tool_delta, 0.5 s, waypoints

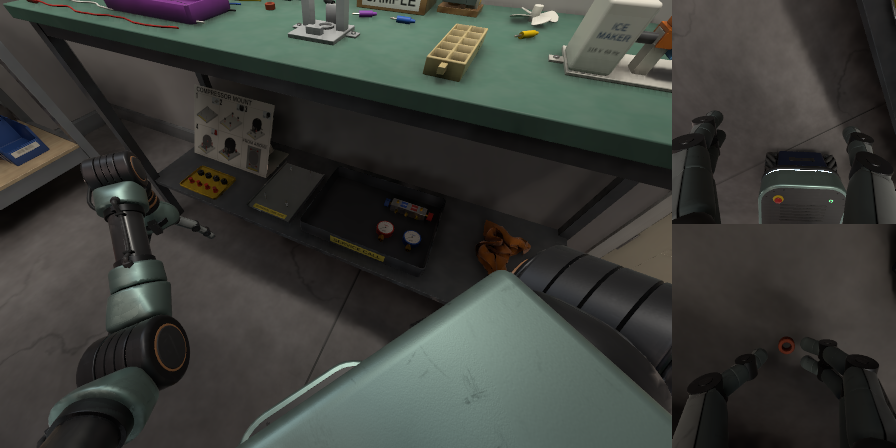R 247 975 205, 0 100 0, -99 0 -12, 36, tips 0 -27 145, 12 26 146, -12 26 147. L -389 543 353, 0 100 0, 86 0 51, 126, tips 0 75 145, 12 -74 147, -12 -74 147. Base. Camera 1027, 0 79 62, 100 0 0

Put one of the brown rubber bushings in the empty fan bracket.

R497503535500500500499t500500500i500500500m500500500 L500500500
